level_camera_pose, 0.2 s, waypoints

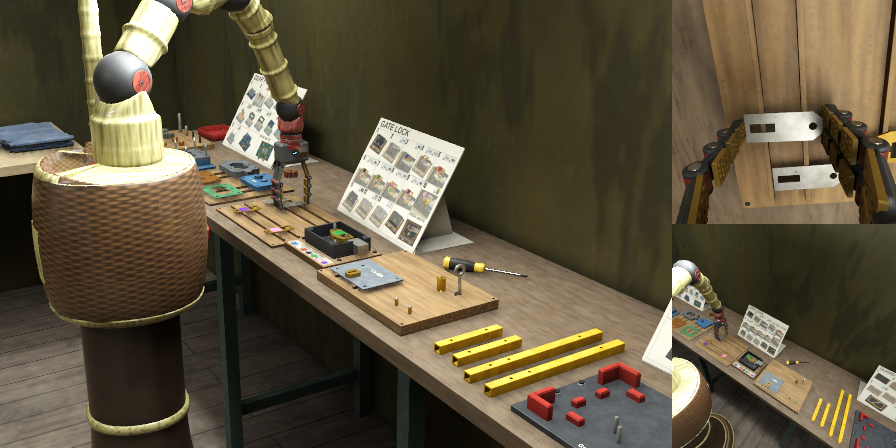R -136 777 2442, 0 100 0, -88 0 -48, 78. Base. Camera 801, 0 33 94, 100 1 0
R466694860500600500412500452078 B500500500

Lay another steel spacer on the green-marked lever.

R466686860500600500412500452067
